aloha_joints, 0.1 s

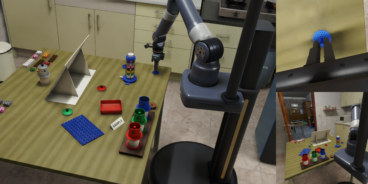R joints 52 60 94 0 27 -41, 319 -336 814, 0 0 -100, -19 -98 0, 11. Torso joints 586. Base. Camera 309 1411 1813, 6 -82 -57, -99 -10 5
[0.913, 1.040, 1.633, 0.001, 0.470, -0.722, 0.10, 0.586, 0.000, 0.000, 0.000]

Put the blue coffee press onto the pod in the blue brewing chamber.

[0.915, 1.034, 1.635, 0.000, 0.475, -0.724, 0.07, 0.586, 0.000, 0.000, 0.000]
